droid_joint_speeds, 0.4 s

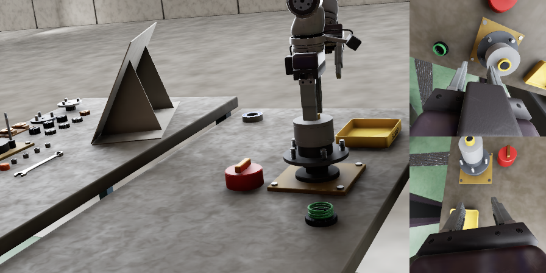R joints 5 30 27 109 66 44 21, 387 -77 187, -3 64 -77, 100 4 0, 60. L joints 5 19 30 115 -3 15 -3, 365 221 172, 1 2 -100, 0 -100 -2, 48. Torso joints 774. Base. Camera 115 1550 520, 33 -90 -27, -94 -31 -12

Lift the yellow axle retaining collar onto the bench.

[0.00, 0.00, 0.00, 0.00, 0.00, 0.00, 0.00, 0.36, -0.41, 0.14, 0.01, -0.14, 0.06, -0.01, 0.36, 0.49, 0.000, 0.000, 0.000, 0.000]
